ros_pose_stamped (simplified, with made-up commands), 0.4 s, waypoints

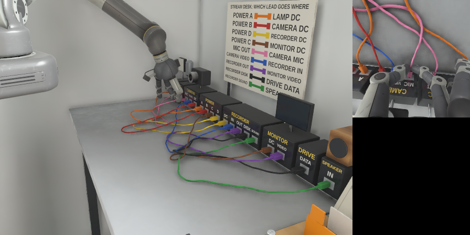R 712 118 904, 31 -14 -94, 26 96 -6, 0, tips 0 -14 175, 30 112 167, 0 10 177, -30 112 167. Base. Camera -112 -824 1267, 62 71 -34, 75 -66 0
pose: {position: {x: 0.7121, y: 0.1180, z: 0.9042}, orientation: {x: 0.126, y: 0.977, z: -0.050, w: 0.166}}
gripper: {position: 0.0003}
thumb: {thumb_x: 0.0000, thumb_y: -0.0140, thumb_z: 0.1750}
index: {index_x: 0.0303, index_y: 0.1120, index_z: 0.1671}
middle: {middle_x: 0.0000, middle_y: 0.0096, middle_z: 0.1770}
ring: {ring_x: -0.0303, ring_y: 0.1122, ring_z: 0.1672}
base: {forward: 0.0000, left: 0.0000, turn_left: 0.000}

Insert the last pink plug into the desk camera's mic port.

pose: {position: {x: 0.7235, y: 0.1151, z: 0.9050}, orientation: {x: 0.125, y: 0.977, z: -0.050, w: 0.167}}
gripper: {position: 0.0000}
thumb: {thumb_x: 0.0000, thumb_y: 0.0023, thumb_z: 0.1676}
index: {index_x: 0.0303, index_y: 0.0984, index_z: 0.1750}
middle: {middle_x: 0.0000, middle_y: -0.0164, middle_z: 0.1631}
ring: {ring_x: -0.0303, ring_y: 0.1002, ring_z: 0.1742}
base: {forward: 0.0001, left: 0.0000, turn_left: 0.000}
